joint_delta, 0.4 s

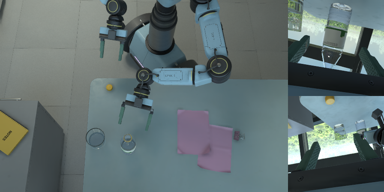R joints 101 2 -101 98 -131 50 -108, 461 191 162, 55 57 -61, -72 69 0, 70. L joints 79 69 -97 109 9 -78 102, 543 488 102, 71 61 -35, -65 76 0, 104. Torso joints 126. Camera 728 766 1244, -24 -29 -93, -82 57 3

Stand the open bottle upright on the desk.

done
